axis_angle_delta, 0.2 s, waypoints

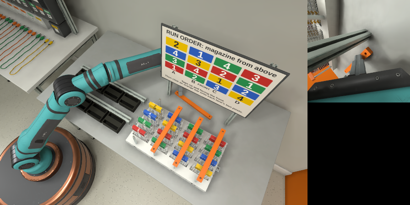R 1014 -106 29, -17 -61 -77, 21 74 -63, 0. Base. Camera 694 -546 905, 16 45 -88, 92 -40 -3

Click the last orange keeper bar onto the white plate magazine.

position: 0.1 0.1 -0.3; rotation: 0.97 -0.13 0.21 0.6
base: 0.0 0.0 0.0
